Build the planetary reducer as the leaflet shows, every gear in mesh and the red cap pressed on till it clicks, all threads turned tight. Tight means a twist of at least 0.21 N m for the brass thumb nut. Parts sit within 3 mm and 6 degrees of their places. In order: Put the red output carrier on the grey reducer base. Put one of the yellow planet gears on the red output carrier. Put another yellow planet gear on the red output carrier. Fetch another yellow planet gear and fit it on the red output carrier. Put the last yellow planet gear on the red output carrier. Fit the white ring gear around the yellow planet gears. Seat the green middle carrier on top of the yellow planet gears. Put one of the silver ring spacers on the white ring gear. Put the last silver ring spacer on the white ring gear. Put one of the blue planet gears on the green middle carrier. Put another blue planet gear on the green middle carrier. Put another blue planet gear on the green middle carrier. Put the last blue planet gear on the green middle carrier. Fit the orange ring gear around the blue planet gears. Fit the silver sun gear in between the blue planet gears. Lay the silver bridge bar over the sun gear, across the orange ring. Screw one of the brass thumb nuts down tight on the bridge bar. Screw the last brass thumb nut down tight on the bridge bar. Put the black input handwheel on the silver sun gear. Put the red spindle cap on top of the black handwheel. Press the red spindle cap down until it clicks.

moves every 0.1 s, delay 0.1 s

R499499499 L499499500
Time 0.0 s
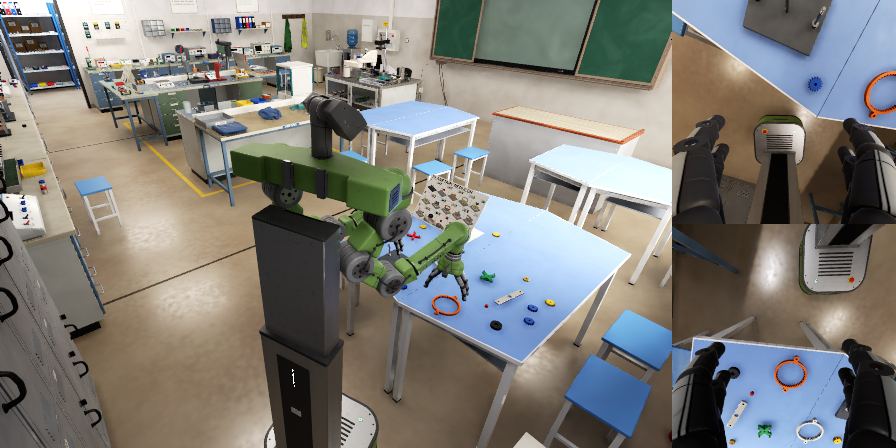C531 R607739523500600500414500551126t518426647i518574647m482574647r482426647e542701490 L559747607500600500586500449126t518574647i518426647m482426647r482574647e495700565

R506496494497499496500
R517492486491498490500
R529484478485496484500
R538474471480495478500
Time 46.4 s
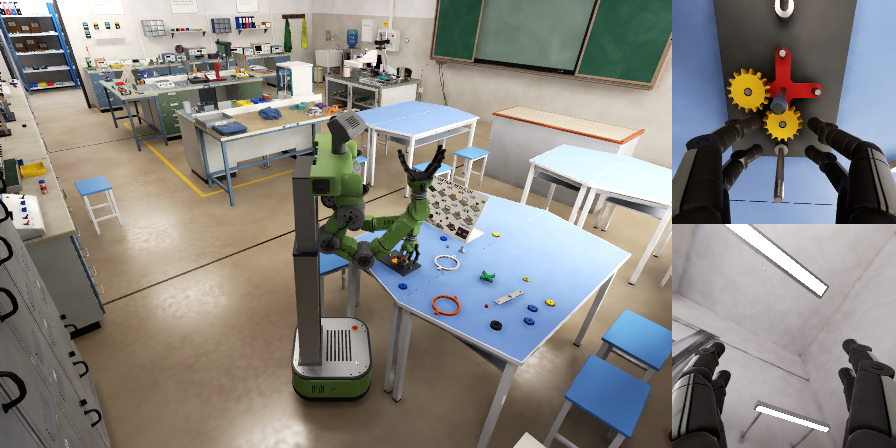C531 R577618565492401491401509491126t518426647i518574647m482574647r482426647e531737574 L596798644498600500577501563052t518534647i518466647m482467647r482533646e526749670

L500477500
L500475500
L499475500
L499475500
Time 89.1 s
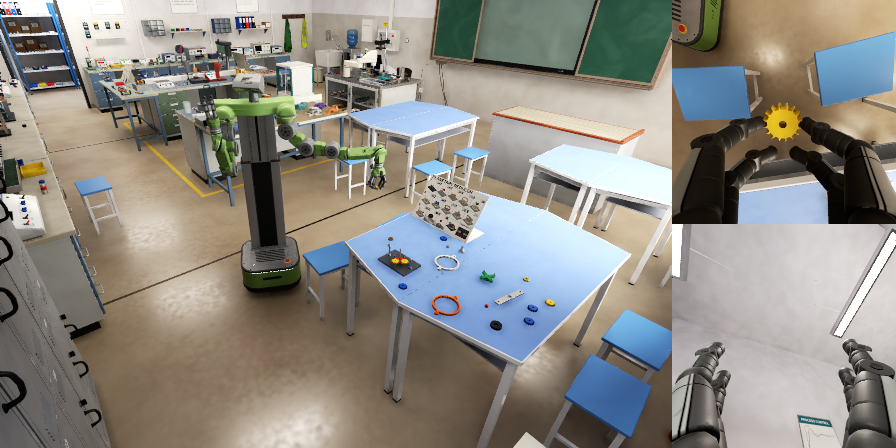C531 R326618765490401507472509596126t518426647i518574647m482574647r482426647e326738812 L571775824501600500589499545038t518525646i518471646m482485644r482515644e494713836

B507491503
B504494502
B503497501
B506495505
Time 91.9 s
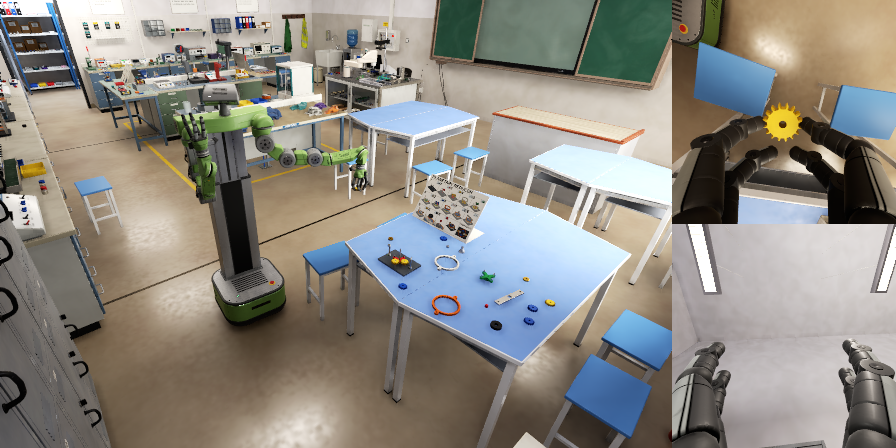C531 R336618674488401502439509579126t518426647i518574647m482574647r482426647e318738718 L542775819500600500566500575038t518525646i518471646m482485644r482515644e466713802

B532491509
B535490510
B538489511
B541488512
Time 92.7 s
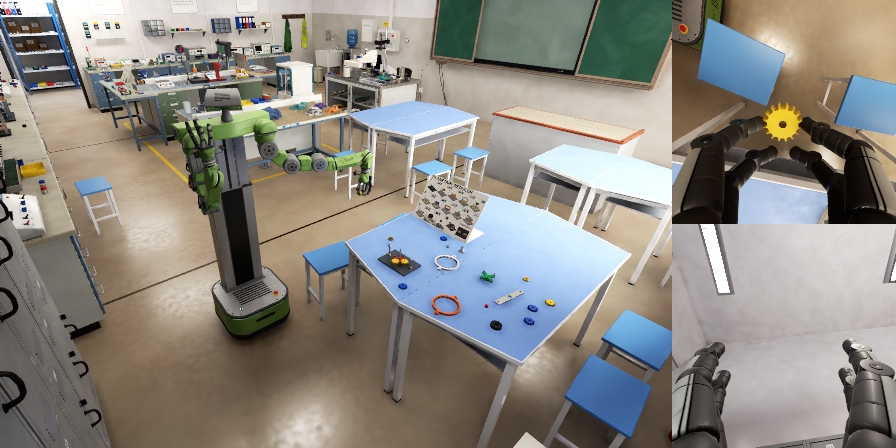C531 R353618643488401502434509575126t518426647i518574647m482574647r482426647e332738685 L549775801500600500561500579038t518525646i518471646m482485644r482515644e474713779

B553485516
B556484516
B558483517
B560483517
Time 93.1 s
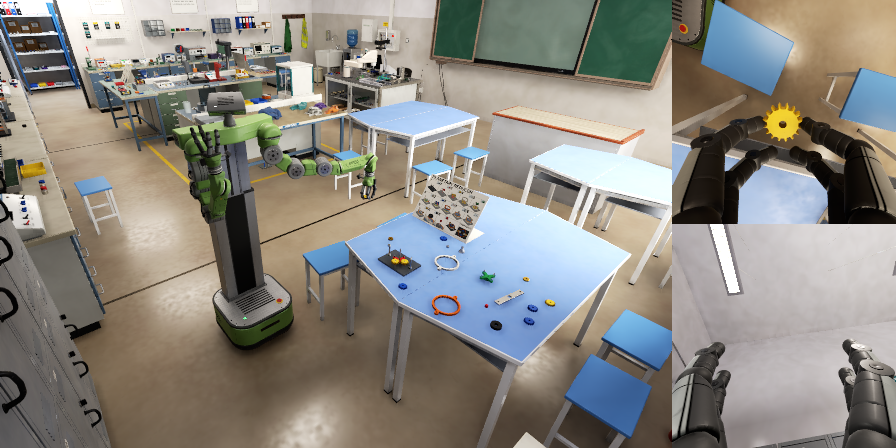C531 R366618622488401501431509572126t518426647i518574647m482574647r482426647e344738663 L554776788500600500558500582038t518525646i518471646m482485644r482515644e481713763

B561483518
B562483518
B563482519
B564482519
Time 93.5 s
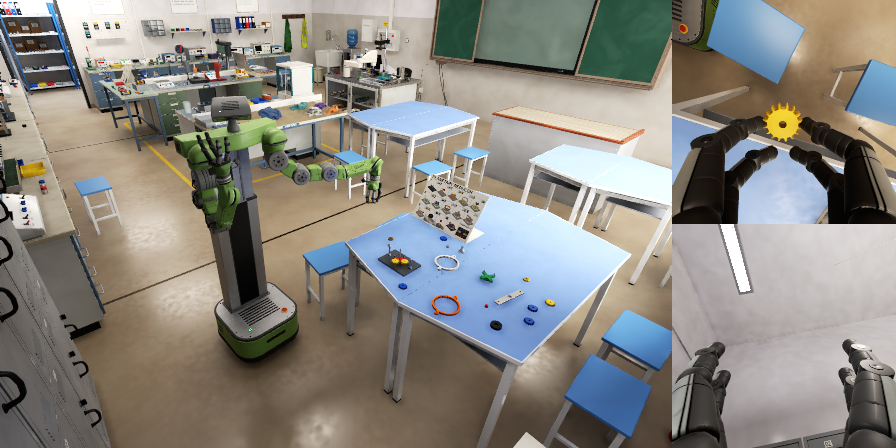C531 R382618597488401501427509568126t518426647i518574647m482574647r482426647e358738638 L562775774500600500553500585038t518525646i518471646m482485644r482515644e490713744

B565482519
B566481519
B567481519
B567481519
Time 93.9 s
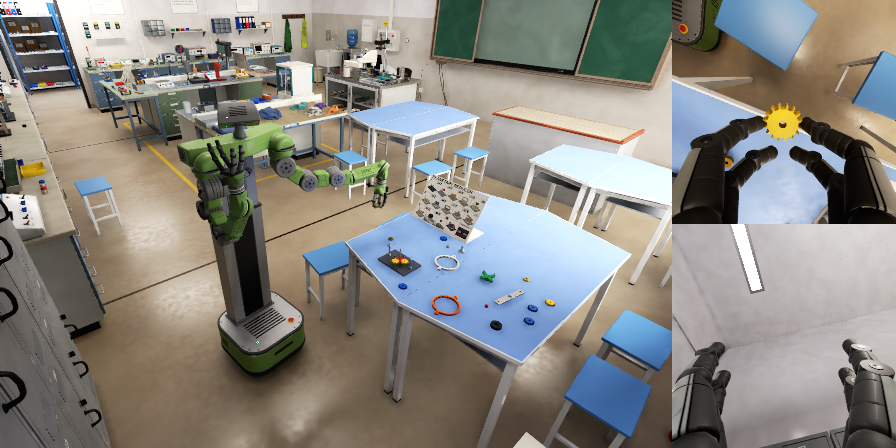C531 R401618573488401500424509564126t518426647i518574647m482574647r482426647e374738612 L570775759500600500549500587038t518525646i518471646m482485644r482515644e500713726

B566482519
B566482520
B566482520
B565481519
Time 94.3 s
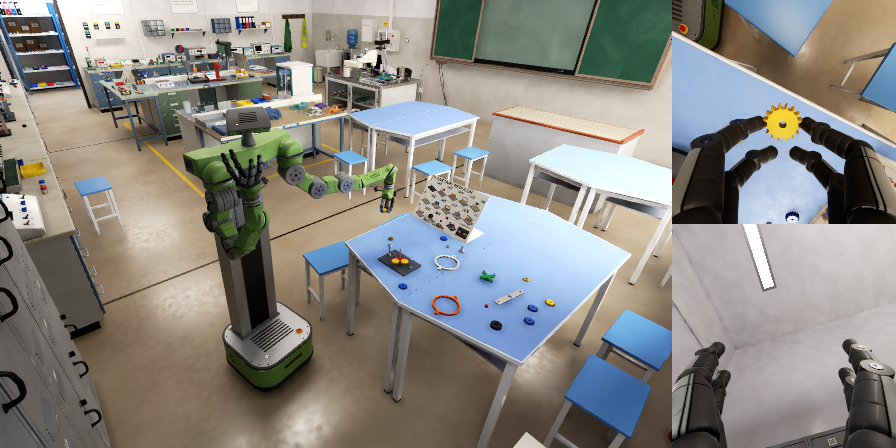C531 R421618549488401499420509559126t518426647i518574647m482574647r482426647e393738586 L580775744500600500544500590038t518525646i518471646m482485644r482515644e512713707

B565481518
B564482518
B563483518
B561483518
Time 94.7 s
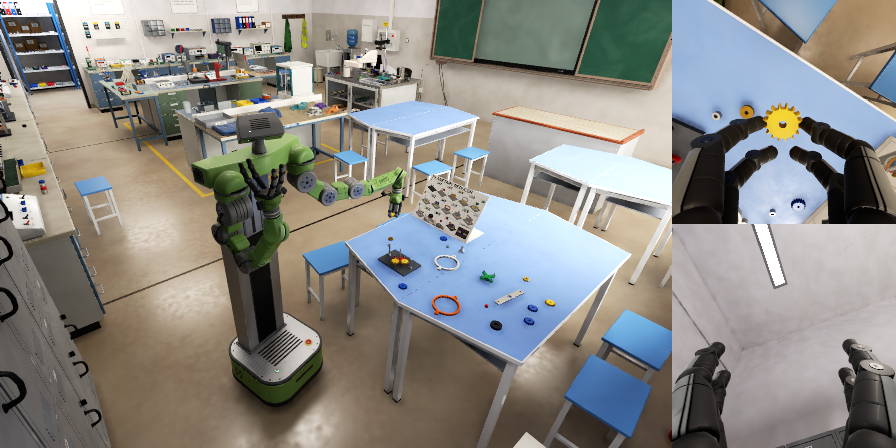C531 R442618526488401499417509555126t518426647i518574647m482574647r482426647e412738562 L590775730500600500538500592038t518525646i518471646m482485644r482515644e524713689

B560483518
B558483517
B556484517
B554485516
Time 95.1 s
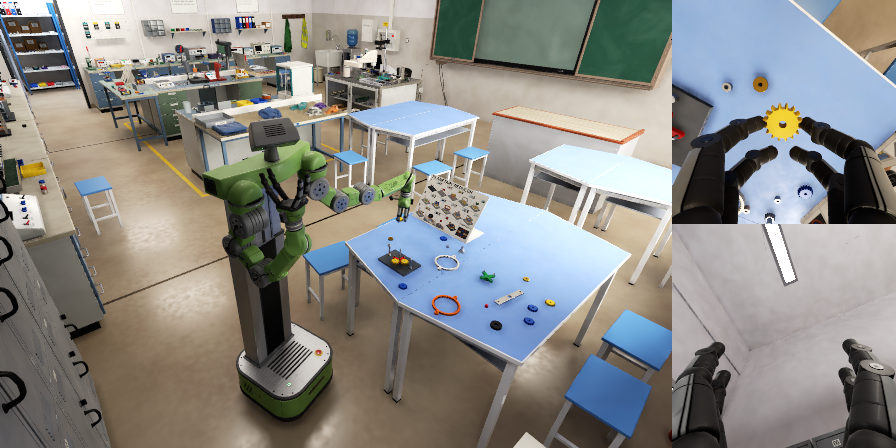C531 R463618507488401498414509550126t518426647i518574647m482574647r482426647e431738541 L600776718500600500534500594038t518525646i518471646m482485644r482515644e536713674

B553485515
B550485514
B547486514
B545488513
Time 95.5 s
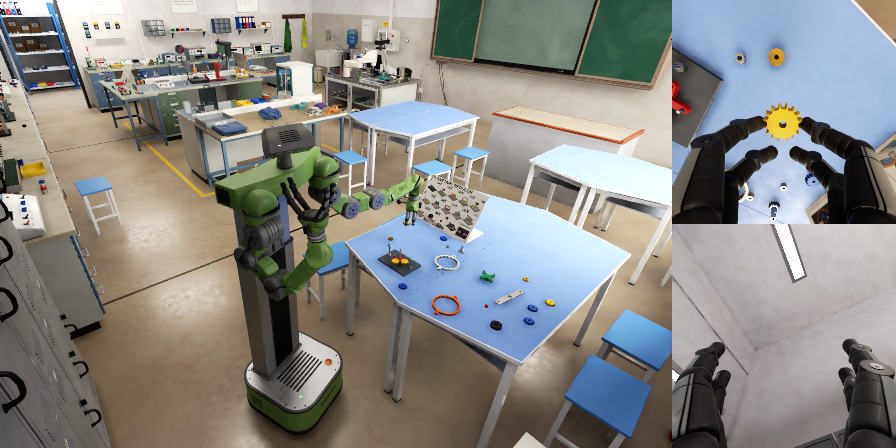C531 R482618491488401497412509547126t518426647i518574647m482574647r482426647e448738523 L609776708500600500529500596038t518525646i518471646m482485644r482515644e548713661

B543488512
B540489512
B536489511
B533490510
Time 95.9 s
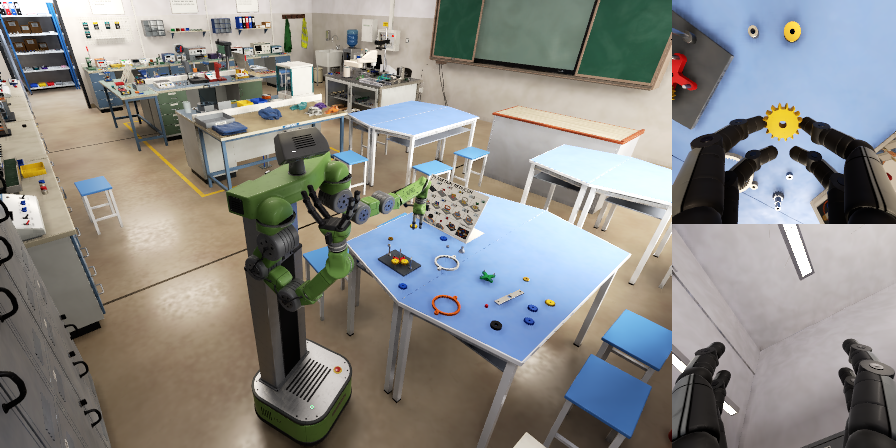C531 R499618478488401497410509543126t518426647i518574647m482574647r482426647e463738509 L617776700500600500526500597038t518525646i518471646m482485644r482515644e558713651

B530491509
B527492508
B524493507
B520494506
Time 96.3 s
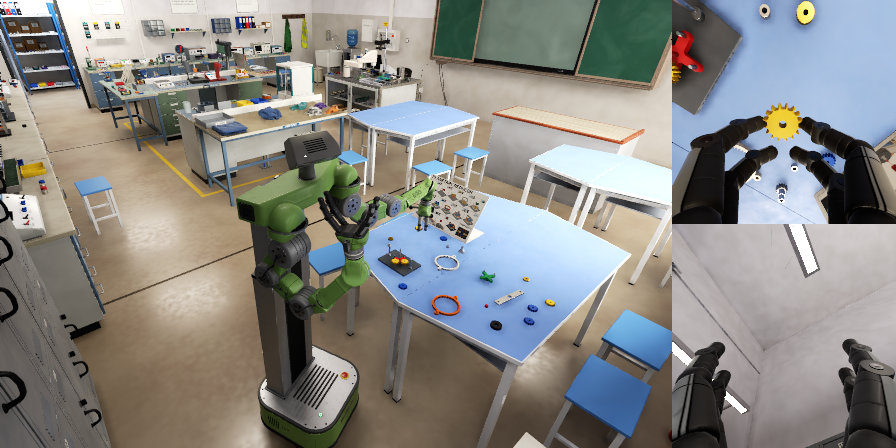C531 R510618469489401497409509541126t518426647i518574647m482574647r482426647e474738499 L623775694500600500523500597038t518525646i518471646m482485644r482515644e565713643

B517495505
B513496504
B510497503
B506498501
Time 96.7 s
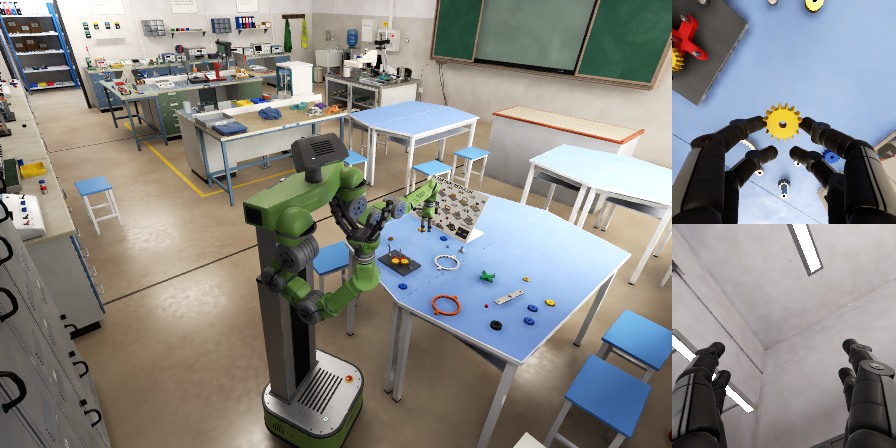C531 R517618465489401497409509539126t518426647i518574647m482574647r482426647e481738494 L627776691500600500522500598038t518525646i518471646m482485644r482515644e569713639

hold
hold
hold
B501500501
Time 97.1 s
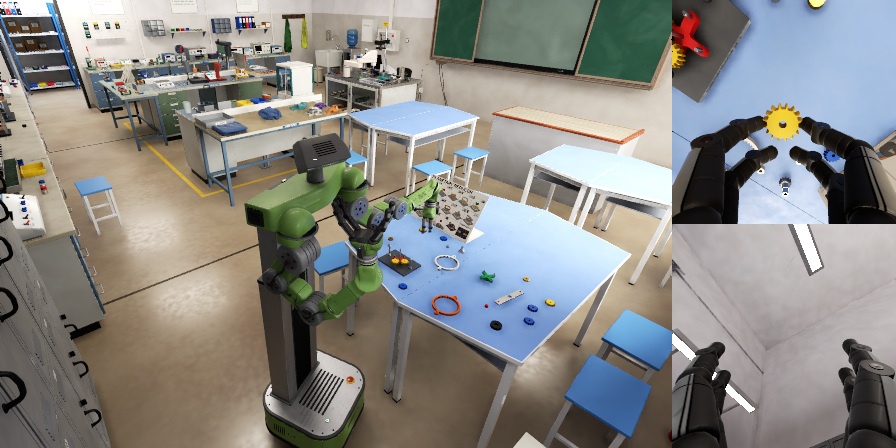C531 R518618463489401497408509539126t518426647i518574647m482574647r482426647e482738493 L627775690500600500521500598038t518525646i518471646m482485644r482515644e570713638

B505498503
B511496507
B517494512
B523492517
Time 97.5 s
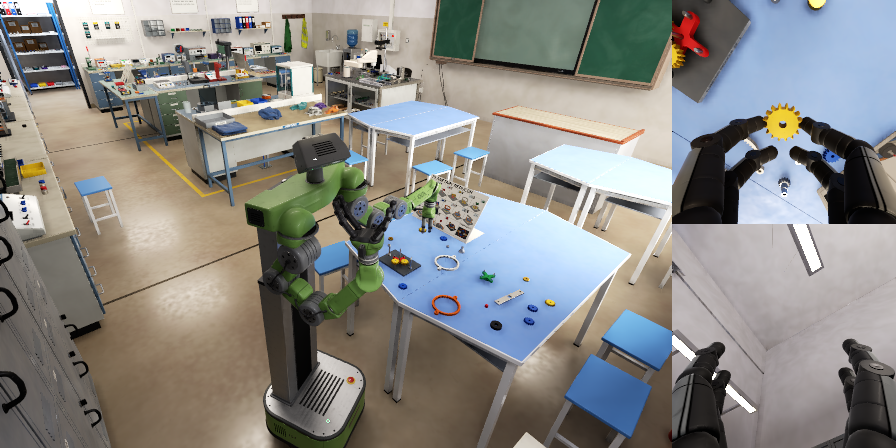C531 R520618463488401497408509538126t518426647i518574647m482574647r482426647e484738491 L627775690500600500521500598038t518525646i518471646m482485644r482515644e571713637

B529490521
B535488524
B540486527
B545485531
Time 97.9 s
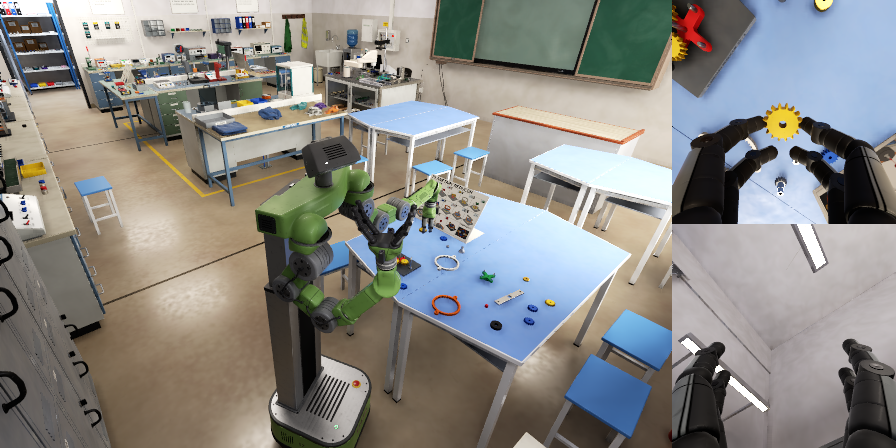C531 R534618457489401496406509533126t518426647i518574647m482574647r482426647e496738483 L628775690500600500515500599038t518525646i518471646m482485644r482515644e574713634

B549484535
B553482537
B556481539
B559481541
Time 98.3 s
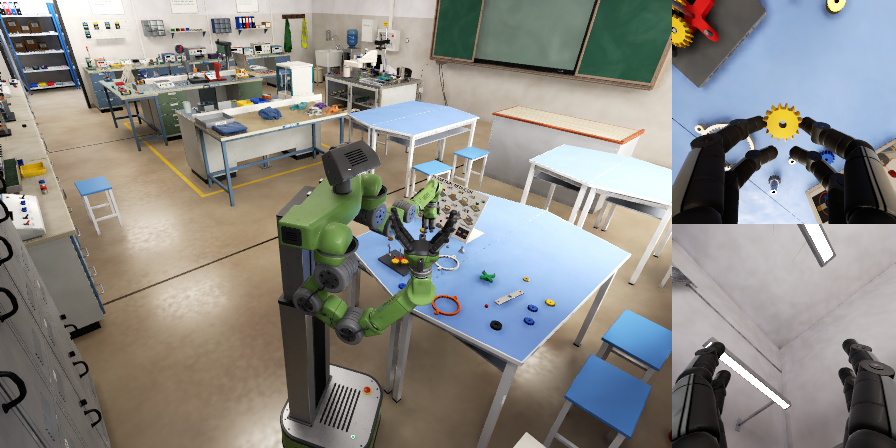C531 R559618448489401495403509524126t518426647i518574647m482574647r482426647e518738470 L629775689500600500505500600038t518525646i518471646m482485644r482515644e581713628

B562480543
B563480544
B564479545
B564479545
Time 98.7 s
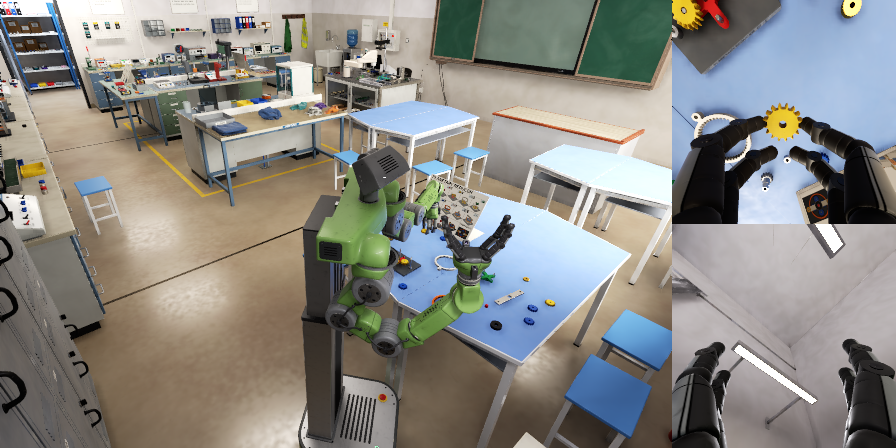C531 R591618440490401493401509511126t518426647i518574647m482574647r482426647e548738457 L630775688500600500492500600038t518525646i518471646m482485644r482515644e590713622

B564479545
B564480545
B563480544
B561480542
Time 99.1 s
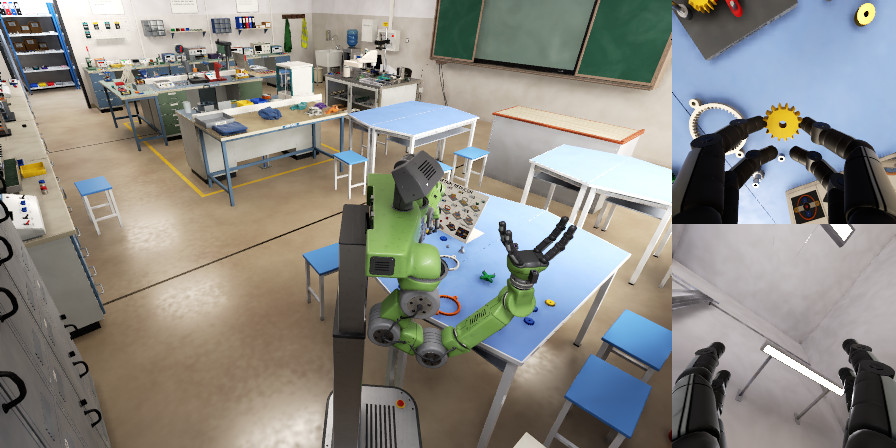C531 R625618436491401492400509498126t518426647i518574647m482574647r482426647e580738448 L631775688500600500479500598038t518525646i518471646m482485644r482515644e600713617

B558481540
B554482538
B551483536
B547484533
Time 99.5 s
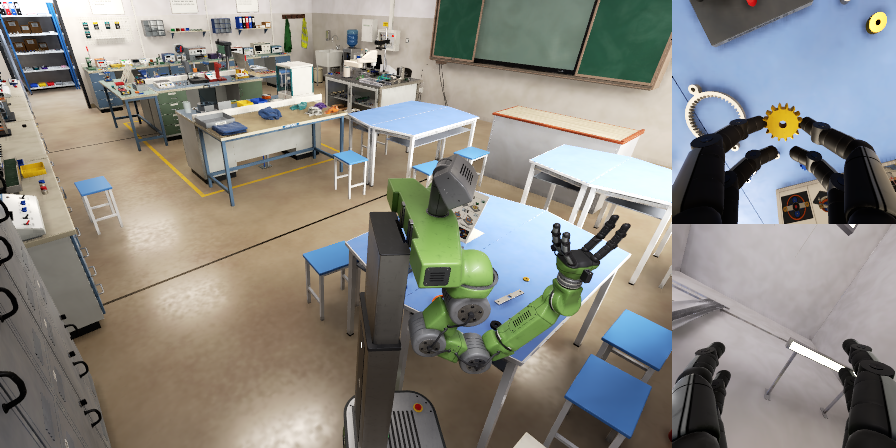C531 R657618437492401491401509486126t518426647i518574647m482574647r482426647e610738444 L633775688500600500468500595038t518525646i518471646m482485644r482515644e610713613

B542486529
B537488526
B531489522
B526491518
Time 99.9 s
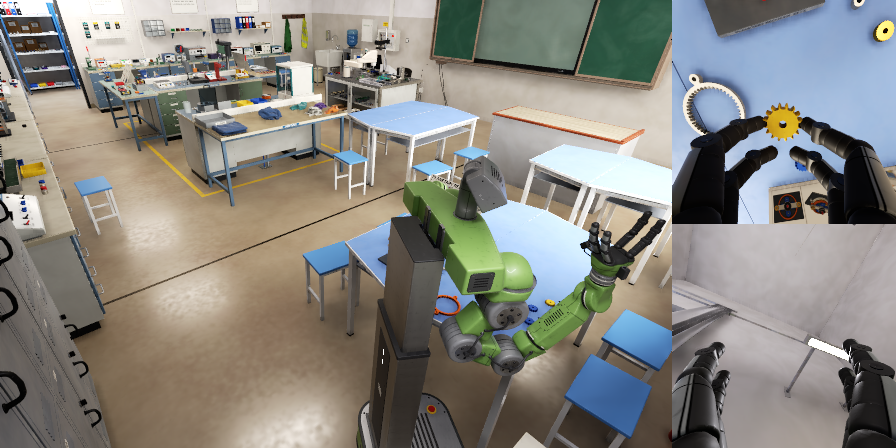C531 R680618440493401490403509478126t518426647i518574647m482574647r482426647e633738442 L634775687500600500460500591038t518525646i518471646m482485644r482515644e618713612

B520493514
B514495510
B507497506
hold
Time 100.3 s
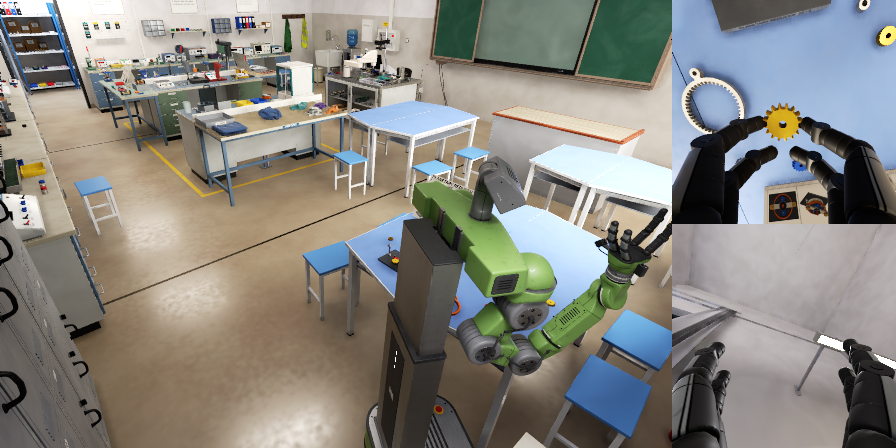C531 R692618443493401490404509473126t518426647i518574647m482574647r482426647e644738443 L634775688500600500456500590038t518525646i518471646m482485644r482515644e622713611

hold
hold
hold
hold
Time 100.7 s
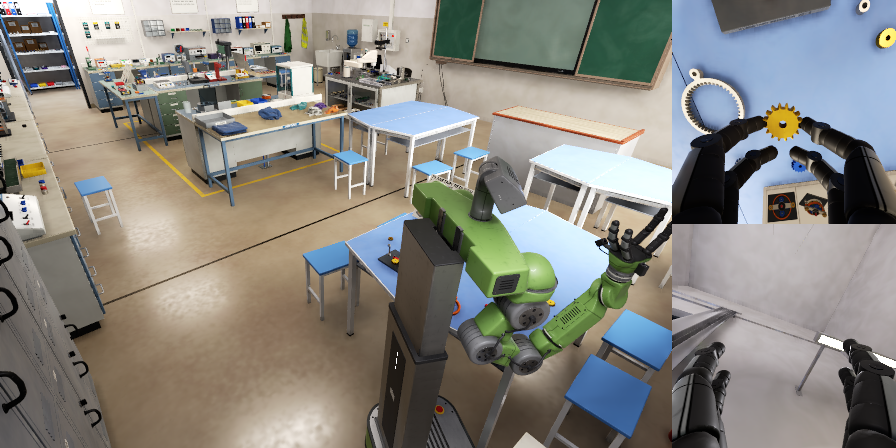C531 R691618443493401490404509473126t518426647i518574647m482574647r482426647e645738443 L634775688500600500455500589038t518525646i518471646m482485644r482515644e622713611

hold
hold
hold
L487498496500494500500
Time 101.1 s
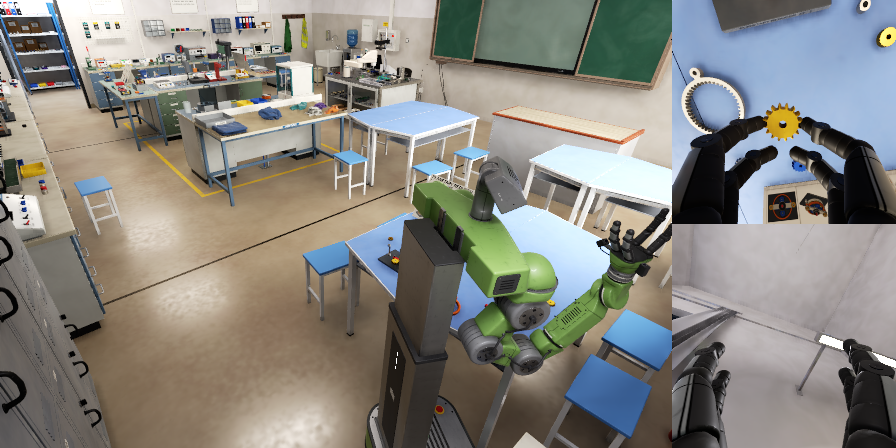C531 R692618443493401490404509473126t518426647i518574647m482574647r482426647e645738443 L634775688500600500455500589038t518525646i518471646m482485644r482515644e622713611

L475496493500487500500
R499500498 L464496490500479500500
L458495488500472500500
L459495487500468500500
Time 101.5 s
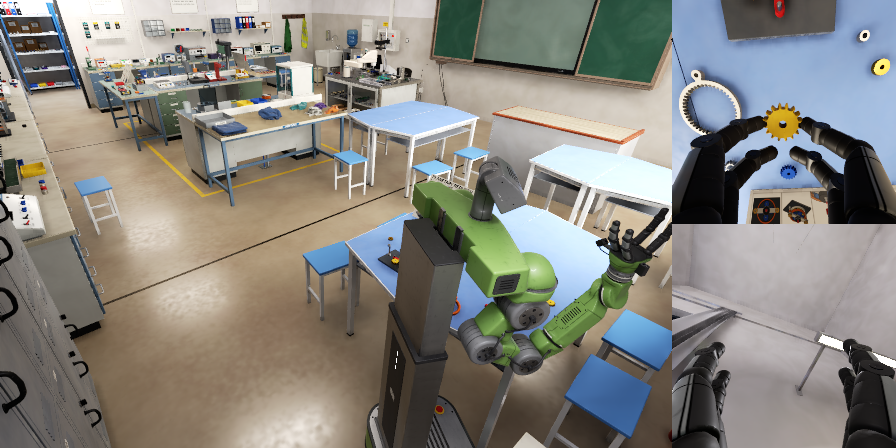C531 R692618443493401490404509473126t518426647i518574647m482574647r482426647e645738443 L625775686500600501440499580038t518525646i518471646m482485644r482515644e618717608

L462495487499467500500
L465496486499467500500
L467496486499467500500
L468496486499467500500
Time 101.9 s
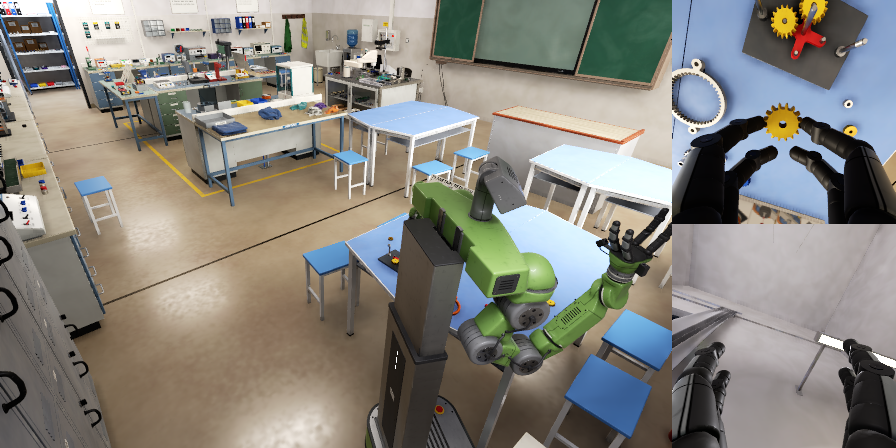C531 R692618443493401490404509473126t518426647i518574647m482574647r482426647e645738443 L609773680500600500410500544038t518525646i518471646m482485644r482515644e610722604

L468496486500467500500
L468496484500468500500
L468496483499468500500
L468498481499467500500
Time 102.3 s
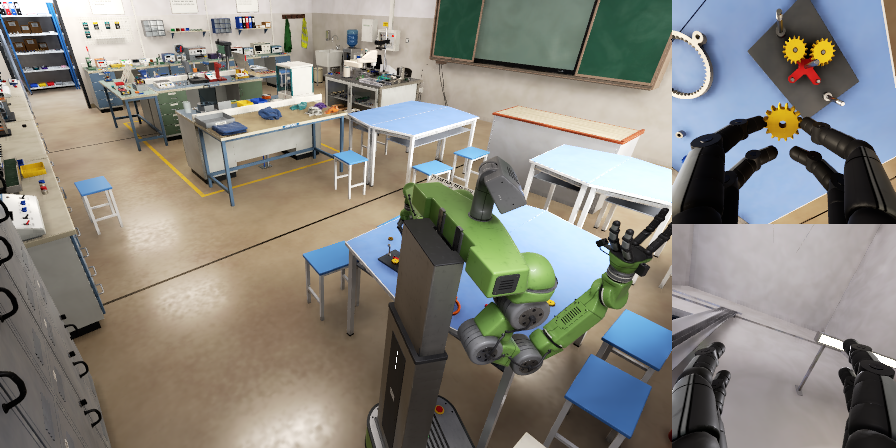C531 R692618443493401490404509473126t518426647i518574647m482574647r482426647e645738443 L596772675500600501400500497038t518525646i518471646m482485644r482515644e604726599

L468502480500467500500
L469511479500469500500
L473519481499472500500
L483527487499481500500
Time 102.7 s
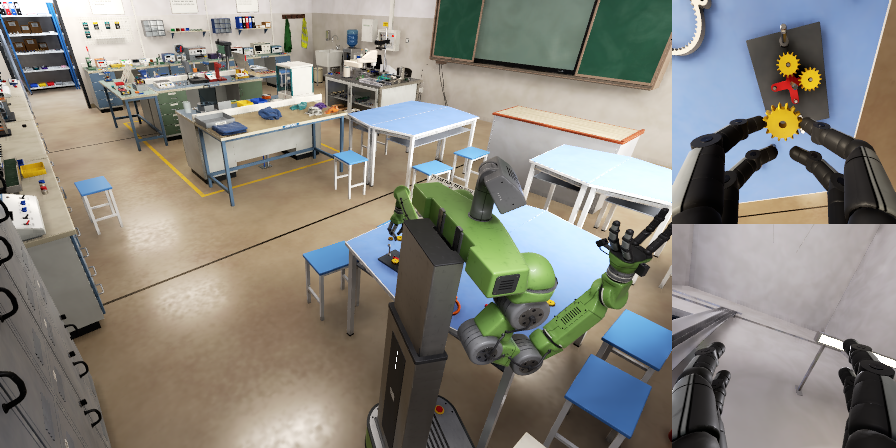C531 R692618443493401490404509473126t518426647i518574647m482574647r482426647e645738443 L583773667500600501412501452038t518525646i518471646m482485644r482515644e598731593

L494530494500490500500
L499532498
L500531499
L500525499
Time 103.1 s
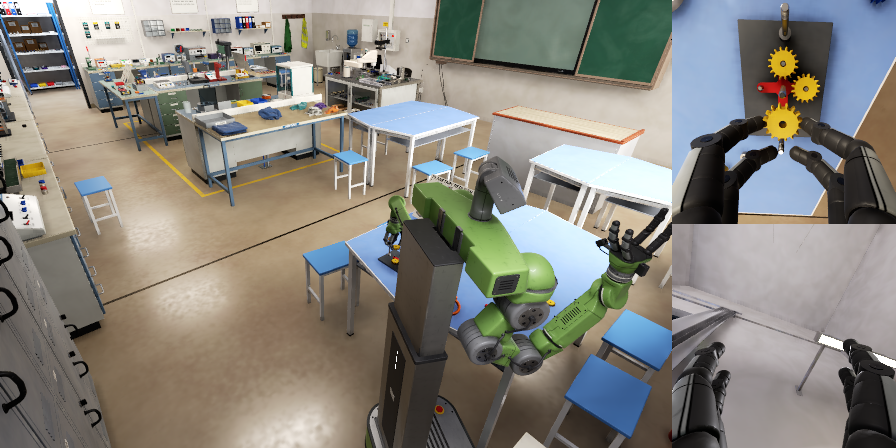C531 R692618443493401490404509473126t518426647i518574647m482574647r482426647e645738443 L578786663501600500423501436038t518525646i518471646m482485644r482515644e597738590

L500516499
L500507499
hold
hold
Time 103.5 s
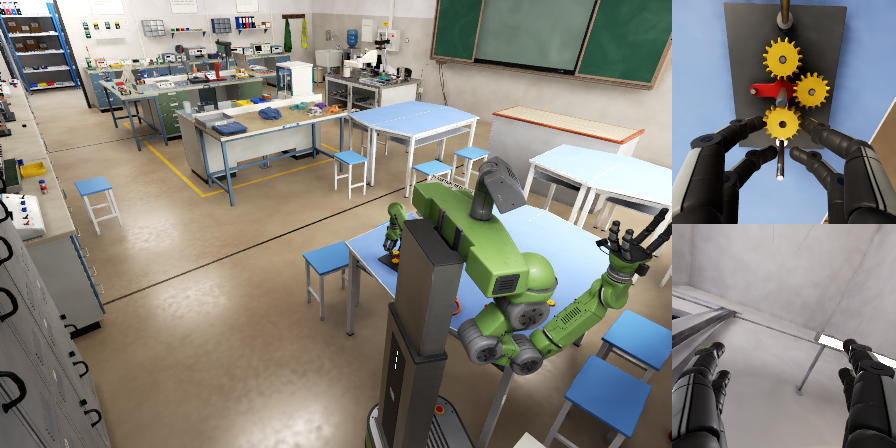C531 R692618443493401490404509473126t518426647i518574647m482574647r482426647e645738443 L578794663500600500423501436038t518525646i518471646m482485644r482515644e597741589

hold
L499501501500500501500
L498503502499501501500
L499505501
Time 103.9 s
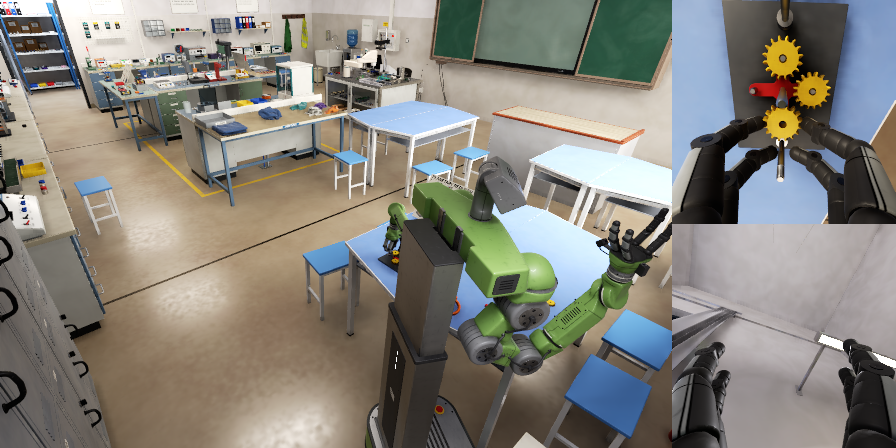C531 R692618443493401490404509473126t518426647i518574647m482574647r482426647e645738443 L578794664500600500423500436038t518525646i518471646m482485644r482515644e597742589

L499506500
L500506499
L500505499
L500506499
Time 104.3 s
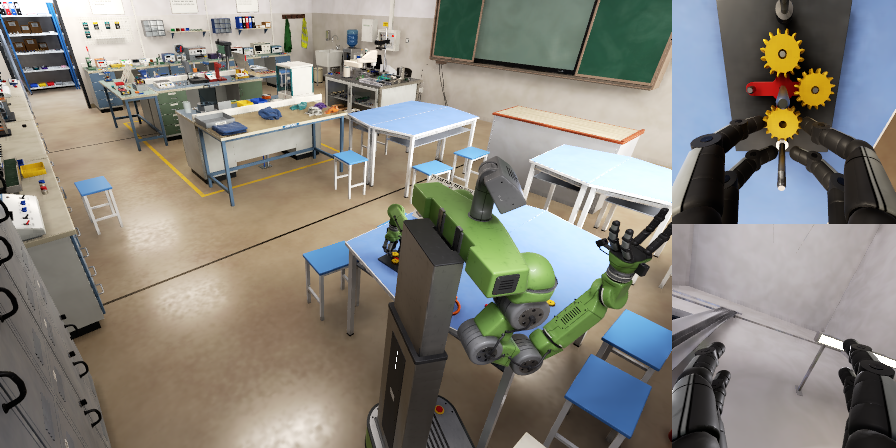C531 R692618443493401490404509473126t518426647i518574647m482574647r482426647e645738443 L578797664499600499422499437038t518525646i518471646m482485644r482515644e597742590

L500506499
L500503499
hold
hold
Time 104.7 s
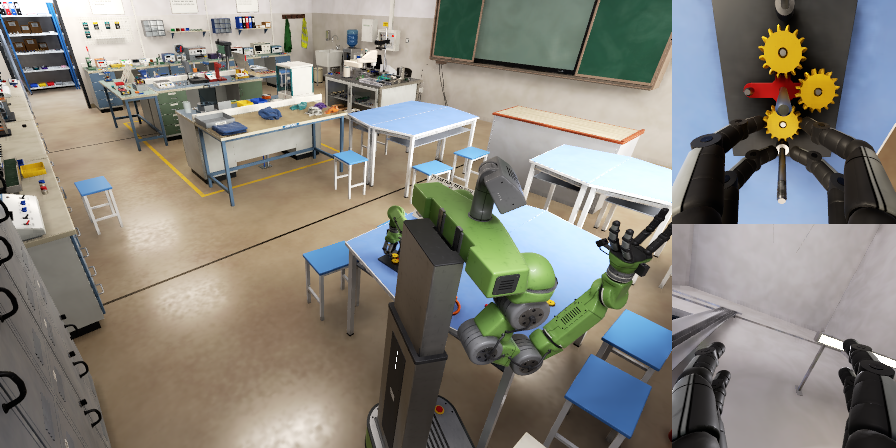C531 R692618443493401490404509473126t518426647i518574647m482574647r482426647e645738443 L578799664500600500422499437038t518525646i518471646m482485644r482515644e597742590

Lt500495499i500509498
Lt500498500i500503500
Lt500501500i500499500m500499500r500501500
Lt500501500m500498500r500502500
Lt500502500i500498500m500497500r500503500
Lt500502500i500498500m500497500r500503500
Lt500505500i500494500m500492501r500508501
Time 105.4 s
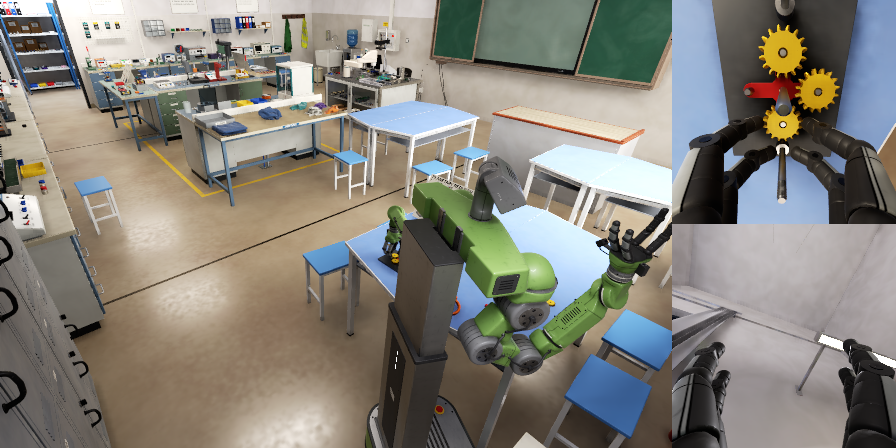C531 R692618443493401490404509473126t518426647i518574647m482574647r482426647e645738443 L578799664500600500422499437041t518527647i518470646m482484644r482516644e597742590

Lt500506500i500494500m500487502r500513502
Li500496500m500487502r500513502
Li500500501m500490502r500510502
Li500502500
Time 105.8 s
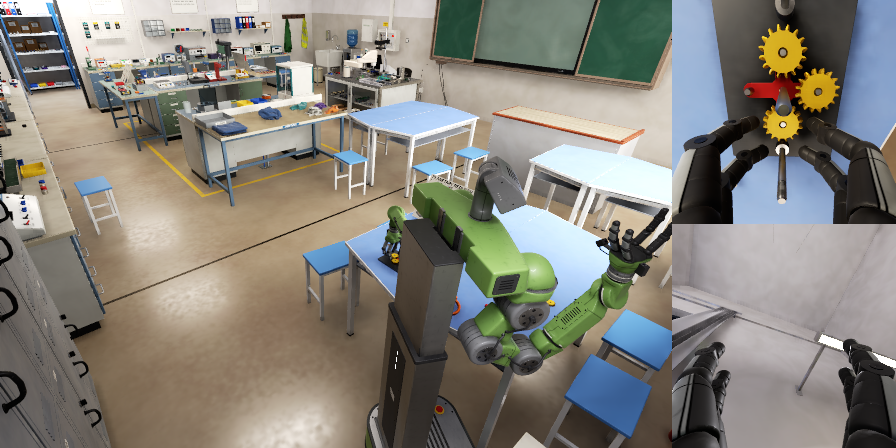C531 R692618443493401490404509473126t518426647i518574647m482574647r482426647e645738443 L578799664499600500422499437053t518533647i518464646m482472645r482528645e597742590

hold
hold
L500494499m500499500r500501500
L500487499
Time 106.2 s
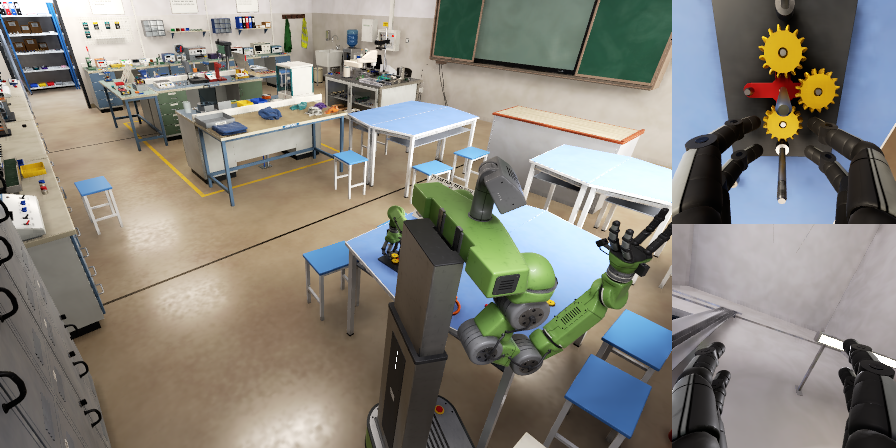C531 R692618443493401490404509473126t518426647i518574647m482574647r482426647e645738443 L578799664500600500422499437052t518534647i518466646m482467647r482533647e597742590

L500480499
L500477499
L499475499
L499474499
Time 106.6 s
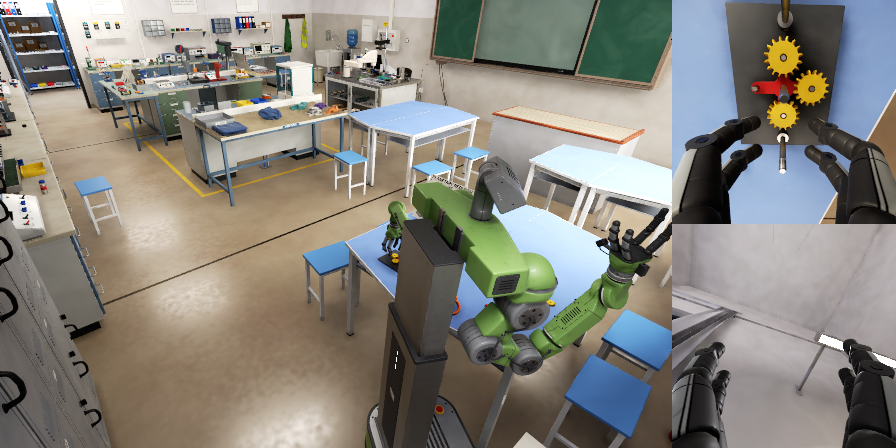C531 R692618443493401490404509473126t518426647i518574647m482574647r482426647e645738443 L578791664499600500422500437052t518534647i518466646m482467647r482533647e597741590

L500474499
L501474499
L505473498499504500500
L511472496499509500500
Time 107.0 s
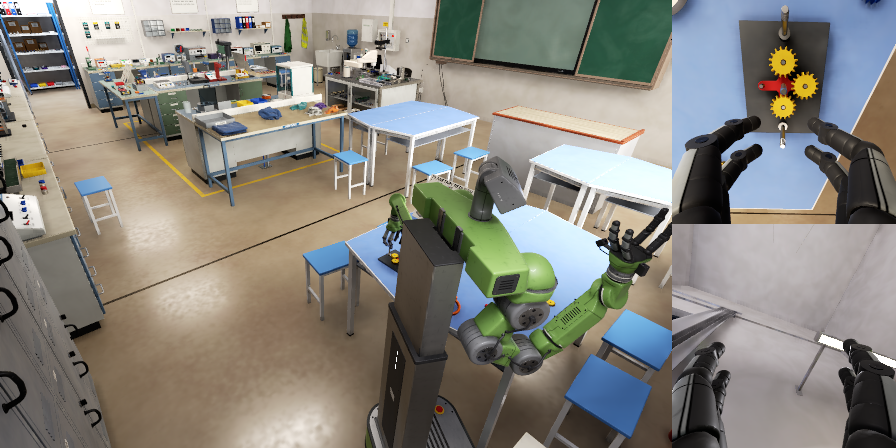C531 R692618443493401490404509473126t518426647i518574647m482574647r482426647e645738443 L578780664499600500422500437052t518534647i518466646m482467647r482533647e597736591

L525476489500516500500
L540483483500521500500
L548493479500525500500
L550500477499527499500
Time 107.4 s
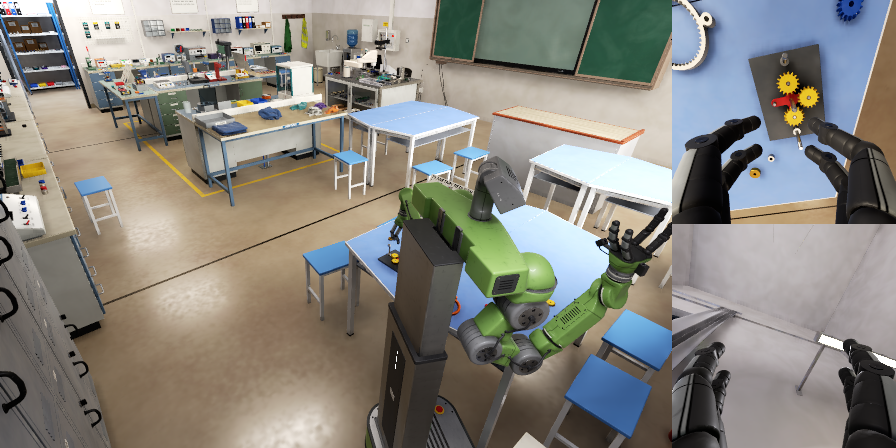C531 R692618443493401490404509473126t518426647i518574647m482574647r482426647e645738443 L591771659499600501409499458052t518534647i518466646m482467647r482533647e602733588

L550504476499529499500
L549505476499531499500
L549505476499532500500
L549505475499534500500
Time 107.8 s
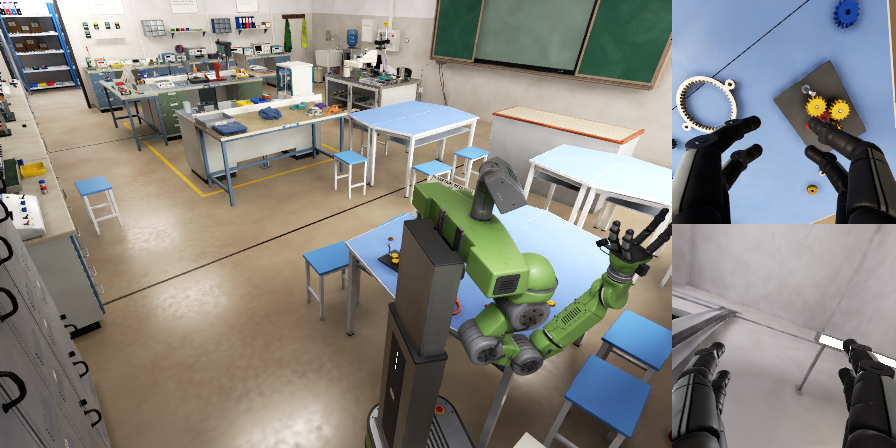C531 R692618443493401490404509473126t518426647i518574647m482574647r482426647e645738443 L612773650499600501400499500052t518534647i518466646m482467647r482533647e610735578

L548505476499535499500
L547505476499535499500
L545504477499534499500
L543504478500534499500
